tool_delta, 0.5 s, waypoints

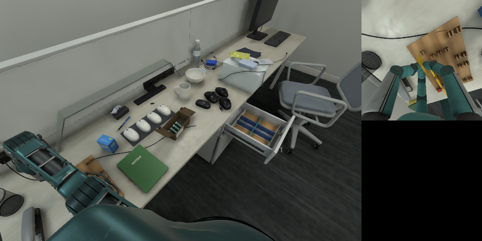R -520 613 250, 0 100 0, 98 0 -20, 1, tips 0 -8 152, 10 6 153, -6 4 152. Base. Head 41 49. Camera 1471, 0 76 65, 100 0 0

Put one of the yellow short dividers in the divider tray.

R553541459508499516499t500507496i487493493m510494494 B500500500
